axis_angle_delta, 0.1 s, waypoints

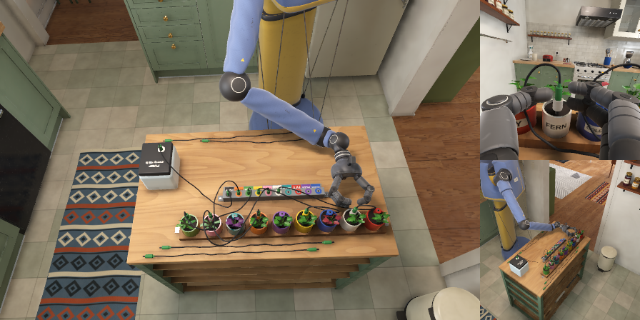R 973 -282 1009, 95 -32 -1, -32 -95 1, 23, tips 0 -23 159, 15 22 160, -15 22 160. Base. Camera 1236 -768 2071, -48 15 -87, 37 93 -4

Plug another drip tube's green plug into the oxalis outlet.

position: -8.3 3.7 2.1; rotation: -0.67 0.39 0.63 27.6; gripper: 2.3; thumb: 0.0 0.0 0.0; index: 0.0 0.0 0.0; middle: 0.0 0.0 0.0
base: 0.0 0.0 0.1
